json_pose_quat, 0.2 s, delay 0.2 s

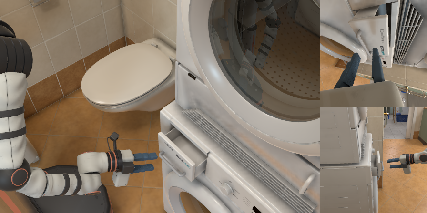R 320 -348 796, 87 -36 -33, 37 4 93, 40. Camera -31 -830 1776, 40 49 -77, 76 -65 -2
{"arm": {"position": [0.320, -0.348, 0.796], "rotation": [0.506, 0.636, 0.511, 0.280], "gripper": 0.040}}

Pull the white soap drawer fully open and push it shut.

{"arm": {"position": [0.324, -0.351, 0.793], "rotation": [0.516, 0.654, 0.481, 0.275]}}
